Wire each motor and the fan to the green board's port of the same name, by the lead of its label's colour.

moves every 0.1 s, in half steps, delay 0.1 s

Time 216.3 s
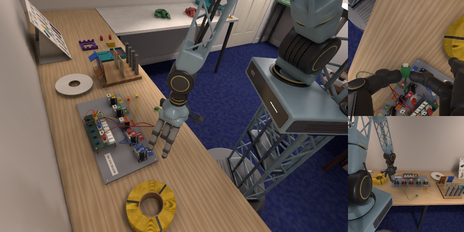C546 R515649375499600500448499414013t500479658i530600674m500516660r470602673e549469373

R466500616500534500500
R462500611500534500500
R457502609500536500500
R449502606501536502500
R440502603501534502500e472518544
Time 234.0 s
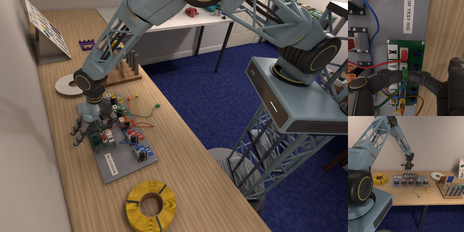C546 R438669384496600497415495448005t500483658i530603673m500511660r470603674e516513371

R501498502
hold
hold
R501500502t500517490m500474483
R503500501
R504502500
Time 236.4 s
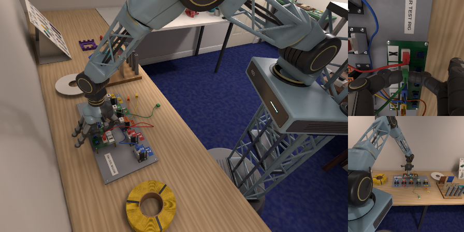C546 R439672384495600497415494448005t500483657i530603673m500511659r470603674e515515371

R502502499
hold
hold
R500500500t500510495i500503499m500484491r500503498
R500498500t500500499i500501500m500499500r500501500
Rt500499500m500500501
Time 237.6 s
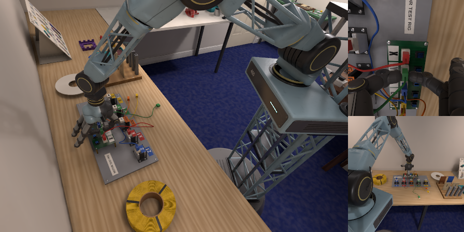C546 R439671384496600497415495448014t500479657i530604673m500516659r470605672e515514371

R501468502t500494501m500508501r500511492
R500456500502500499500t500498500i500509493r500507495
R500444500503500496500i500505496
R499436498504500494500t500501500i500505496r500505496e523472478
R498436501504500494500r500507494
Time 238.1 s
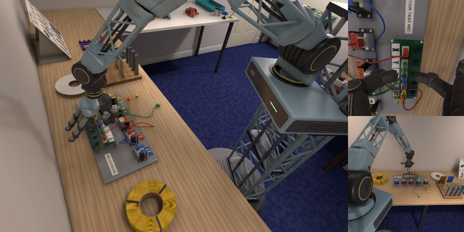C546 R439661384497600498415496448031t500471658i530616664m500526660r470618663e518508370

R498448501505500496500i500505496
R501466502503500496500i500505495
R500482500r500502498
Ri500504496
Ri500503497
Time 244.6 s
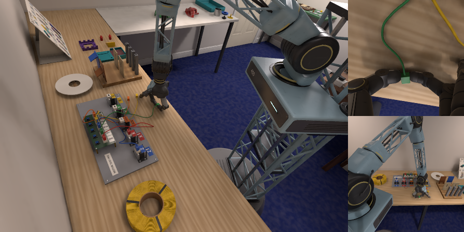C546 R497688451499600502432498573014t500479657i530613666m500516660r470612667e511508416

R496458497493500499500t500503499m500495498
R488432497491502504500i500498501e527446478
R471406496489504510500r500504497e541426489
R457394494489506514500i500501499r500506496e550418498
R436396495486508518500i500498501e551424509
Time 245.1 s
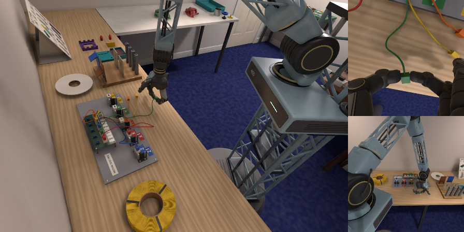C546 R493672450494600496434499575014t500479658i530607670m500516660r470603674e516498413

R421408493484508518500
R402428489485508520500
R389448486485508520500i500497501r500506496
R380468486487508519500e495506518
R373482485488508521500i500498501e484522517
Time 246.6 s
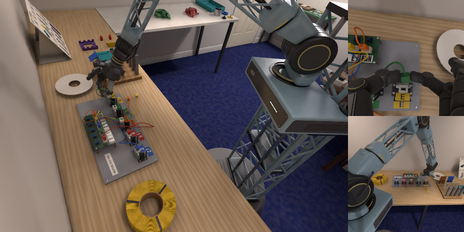C546 R423664442451584476448494585014t500479658i530600674m500516660r470607671e513507427

R500512500
hold
R502502499
hold
hold
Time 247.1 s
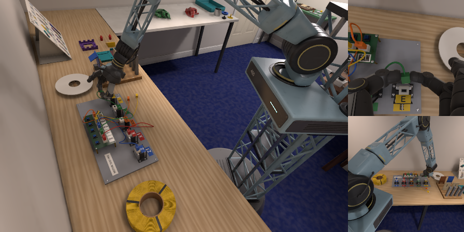C546 R424666442451584476448493585014t500479658i530600674m500516660r470607671e511510428

hold
R500494500
R500488500
R499490498t500504499i500498501
R501500497
R501514497
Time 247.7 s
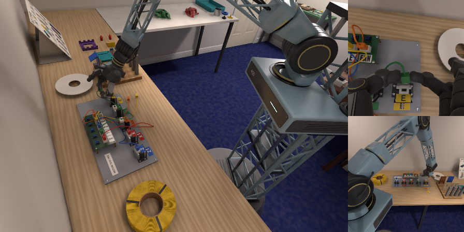C546 R424665441451584476448493585014t500479658i530599674m500516660r470607671e512509428

R503524496
R504526500
R507524501
R509514505504500494500
R512506506508500485500
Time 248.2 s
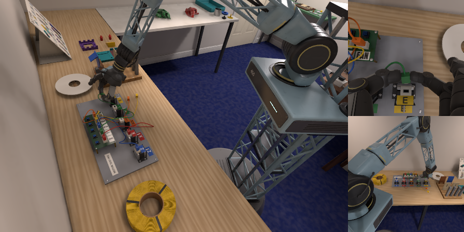C546 R425671441451584476448494585014t500479658i530598675m500516660r470607671e510512429

R509500505512502479500e491502429
R506498504517502474500e486512400
R506496504518502472500
R508496507520502468500
R509496509521502466500
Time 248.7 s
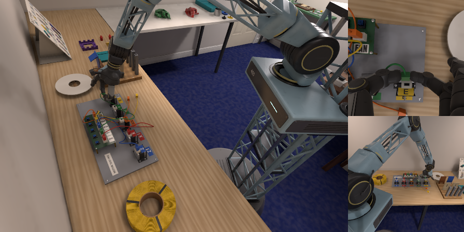C546 R427670443469594487448495585013t500479658i530598675m500516660r470607671e508514412

R507498506522502463500
R506498504521502466500
R506500504519502469500
R504500503513502481500
hold
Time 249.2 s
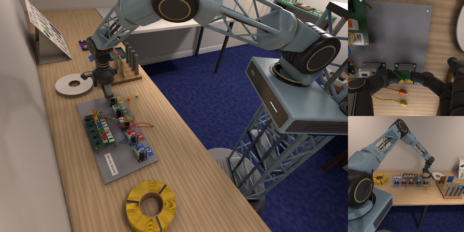C546 R430670445498600504448496585013t500480658i530598675m500516660r470607671e505529389

R501500502
hold
hold
hold
hold
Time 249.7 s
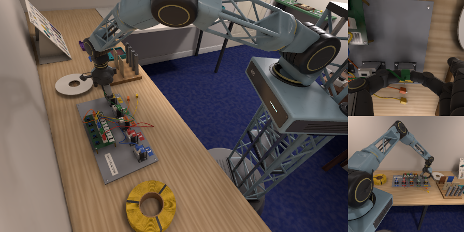C546 R430670445499600505448495585013t500480658i530598675m500516660r470607671e505531387

hold
R501500502
hold
hold
hold
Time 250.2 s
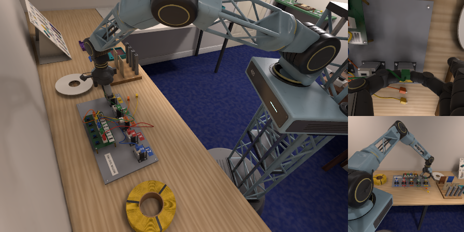C546 R430670445499600505448495585013t500480658i530598675m500516660r470607671e504531387

hold
hold
hold
hold
hold
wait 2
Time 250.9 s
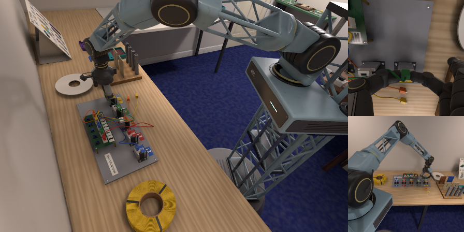C546 R430670445499600505448495585013t500480658i530598675m500516660r470607671e505531387

hold
hold
hold
hold
hold
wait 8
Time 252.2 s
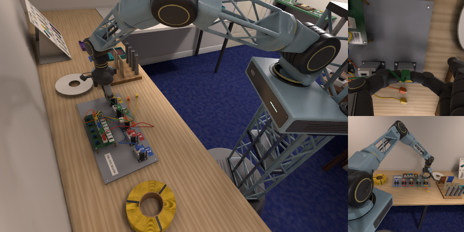C546 R430670445499600505448495585013t500480658i530598675m500516660r470607671e505531387

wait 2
R499496498t500504498m500492497r500502498
R499490498t500505498i500498501m500491496r500502499
R499476498m500490495r500502499
R502460499t500506497i500497501
R505440496r500502499e514466482
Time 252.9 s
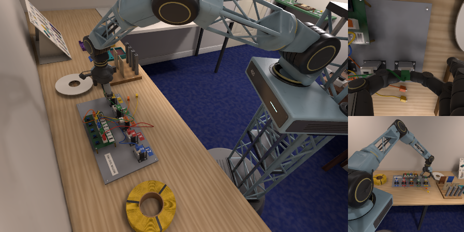C546 R430666445499600505448495585013t500480658i530596676m500516660r470608671e506528386

R509428487501500497500e519458475
R523434465503500496500e527452459
R541450445504500494500e532454445
R553482430506500493500e532470432
R553512430505500491500e526490434
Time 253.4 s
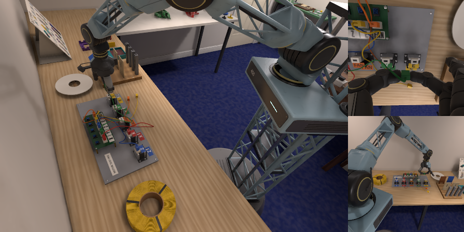C546 R436652437501600507448495585012t500480658i530595676m500516660r470607671e511518378

R541542445e511516453
R524558467
R513562485501500497500
R506554493
R499536498
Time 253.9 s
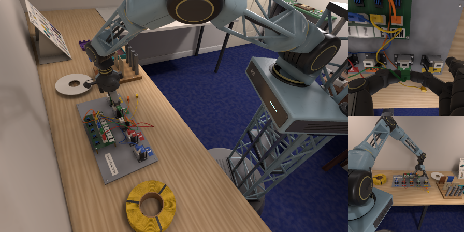C546 R443664426505599509448495585012t500480658i530595676m500516660r470606671e513521368

R500520500
hold
hold
hold
hold
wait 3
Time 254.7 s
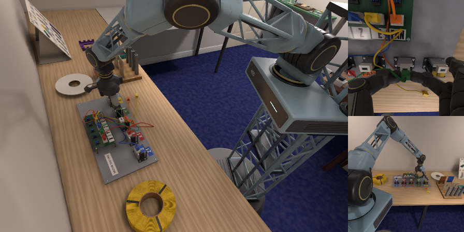C546 R443668426505599509448495585012t500480657i530595676m500516660r470606671e512524368

R501500502
Ri500501500m500489495
R501500502496500506500t500511495i500504498m500482490r500504497
R501502502493498512500t500516491i500503499m500474483
R502502504493498512500i500501500r500502498
R501506502495500509500i500498501
R499506498r500502498
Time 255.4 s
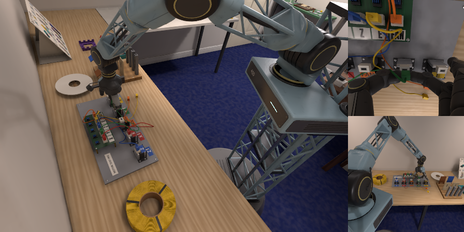C546 R444668427498600505447495585011t500481657i530598675m500515660r470605672e512520373

hold
R501502502
hold
hold
hold
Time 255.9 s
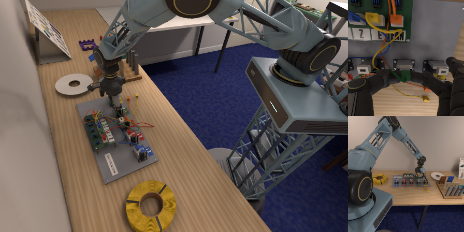C546 R443669426497600505448495585011t500481657i530595676m500516660r470602674e512520373

hold
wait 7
R502498499497500504500
R504496498496500506500
R503498501496500506500
R501502497495500504500
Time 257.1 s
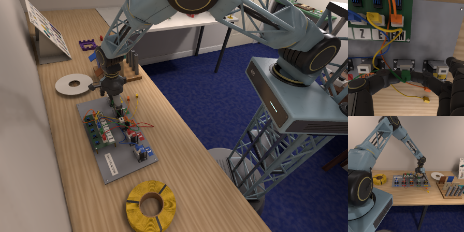C546 R444669426495600503448495585011t500481657i530595676m500516660r470602674e512518375

R501504497
R500504500
hold
hold
hold
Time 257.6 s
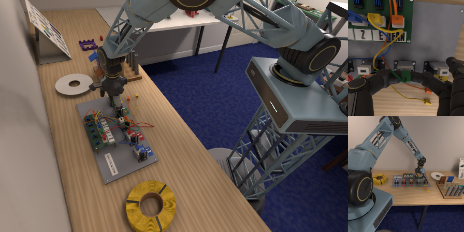C546 R444670426493600501448495585011t500481657i530595676m500516660r470602674e512517377

hold
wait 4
R500504500
R500510500t500517491i500499500m500471481
R501514502
R503518501m500471480
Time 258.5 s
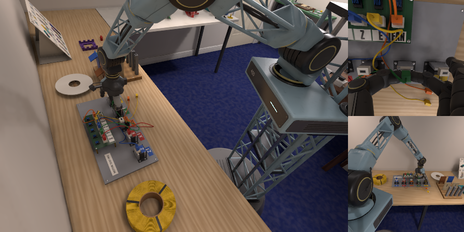C546 R444670426493600501448495585011t500481656i530595676m500516660r470602674e512517377

R502520499
R501522497500498500500
hold
R499508498
R499500498
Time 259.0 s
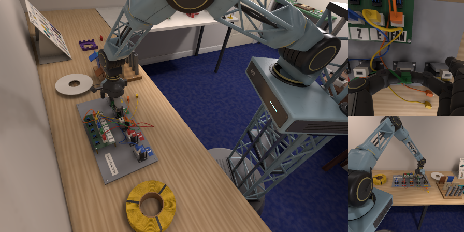C546 R444672426493600501447495585010t500481656i530594676m500515658r470602674e511518378

R499494498
R499494498
hold
hold
hold
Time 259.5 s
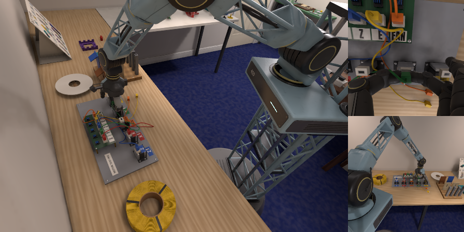C546 R444671426493600501447495585010t500481657i530594676m500515659r470602674e511518378

hold
hold
R500500500
R501500502
R500500500e500506491
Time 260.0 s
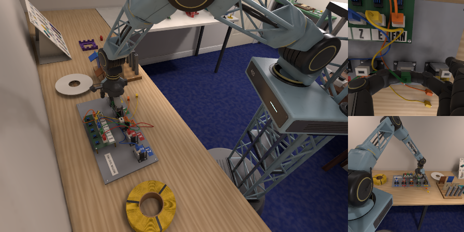C546 R444671426493600501447495585011t500481657i530594676m500515659r470602674e511517378

Re500506491
hold
R499500503
R498500501
hold
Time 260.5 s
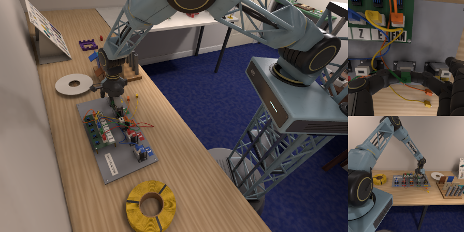C546 R444671426493600501447495585011t500481657i530594676m500515658r470602674e511518377

hold
hold
hold
hold
hold
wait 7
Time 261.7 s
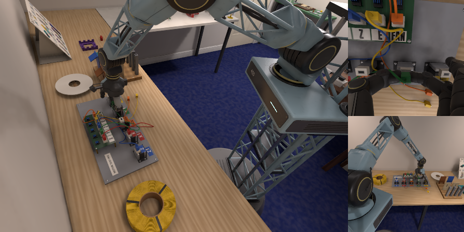C546 R444671426493600501447495585011t500481658i530594676m500515658r470602674e511518377

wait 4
R500506500502502499500t500519488m500471482
R499510498505502496500m500471481
R499514498506500493500t500520488m500470481
R499516498506500493500
R499520498506502493500
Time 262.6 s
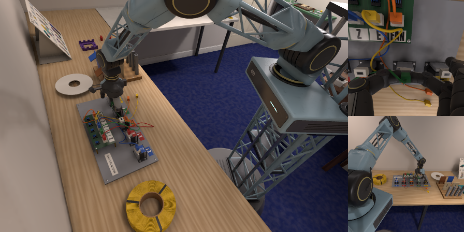C546 R444672426496600504448495585010t500481657i530594676m500515657r470602674e511521374

R499524498506502493500
R499526498
R501524497501500497500
R501520497501500497500
R501516497
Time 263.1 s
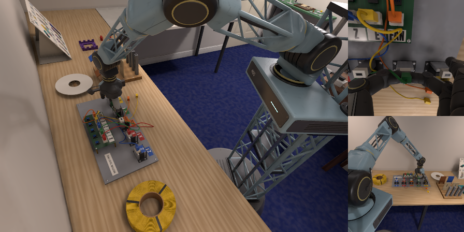C546 R444673426499600506448495585010t500481655i530594676m500515657r470602674e511524371

R501510497
R501504497
R501504497
R501504497
hold
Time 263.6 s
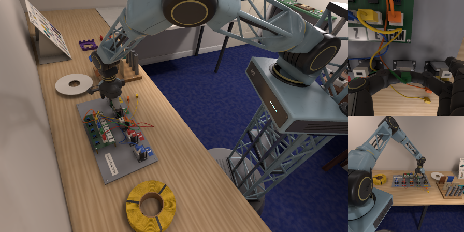C546 R444672426500600506448495585010t500481656i530594676m500515658r470602674e511524371

hold
R501504497499500503500
R501504497498500505500
R501506497494500512500
R502506499493502514500
R502506499492502515500
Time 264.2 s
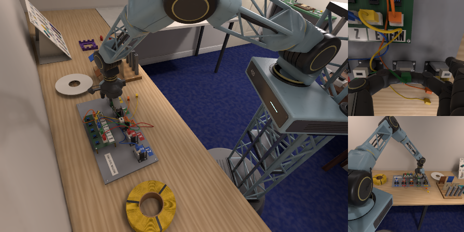C546 R444672426496600505448494585010t500481657i530594676m500515658r470602674e511521373

R502506499492502517500
R502506499491502518500
R503506501492500517500
R503506501494500512500
R503506501497500508500
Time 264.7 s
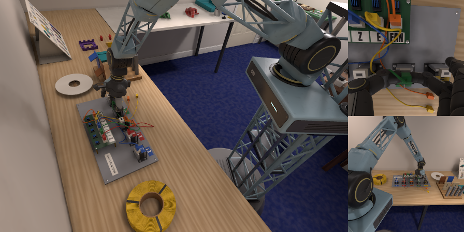C546 R444672426482598498450492586010t500481656i530594676m500515658r470602674e512511387

R501506502498500505500
hold
hold
R500510500
R500512500
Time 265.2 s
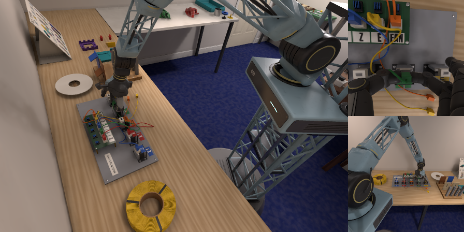C546 R444672427478597497451492587010t500481656i530594676m500515658r470602674e512509392

R501514502
R501518502
R501522502
R501524502e491518500
R501526502500500500500
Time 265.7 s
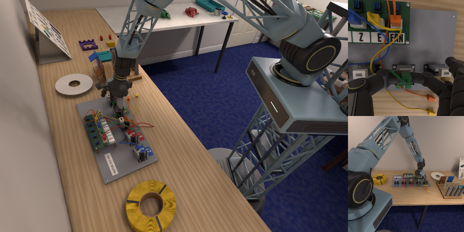C546 R444672426478597496451492587010t500481655i530594676m500515658r470602674e512509392

hold
R501522502
R501518502
R501512502
R501508502
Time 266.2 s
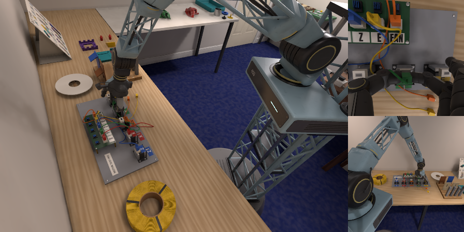C546 R444672427478597496451492587010t500482655i530594676m500515657r470602674e512509391

R501508502
R500508500
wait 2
R500500500t500516492i500499501m500474485r500505497
R502488499t500513494m500478489
R504462500501492497500t500510496m500483492
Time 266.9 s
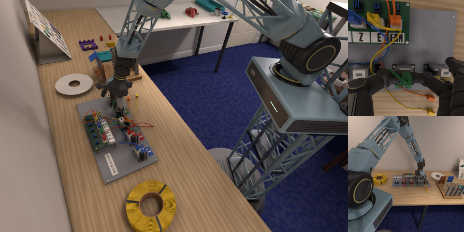C546 R444672427478597496451492587011t500481656i530594676m500515658r470602674e512509391

R512436503504484494500t500509496m500485494
R530422508507468488500t500508496m500487494
R553424513511454481500t500508496i500501500m500488495e535454466
R575440518515444480500t500507496m500489495r500502498e536456468
R594458520519438480500m500490496e535458472
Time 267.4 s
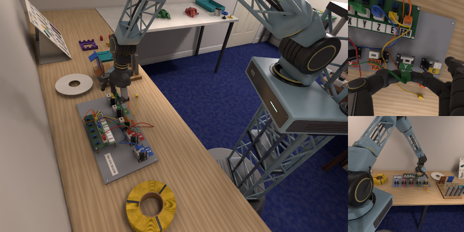C546 R450657428486599497433493574012t500480658i530594677m500515659r470605672e519499386

R609480524522436481500t500506497e534462473
R614498526523438483500i500500499e530470475
R609520526524438486500m500491496e520484477
R599536522525436488500
R588556518527436492500
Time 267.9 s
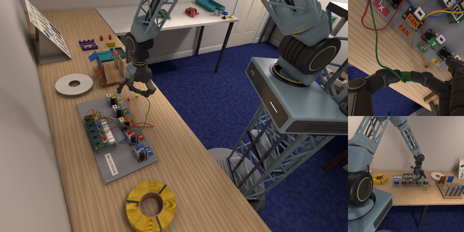C546 R477653434498599512404495526012t500479658i530594676m500515660r470601674e527489381

R578574516529436495500
R565588516528438498500
R552596511527440501500
R539594508521450503500
R529586502516460506500
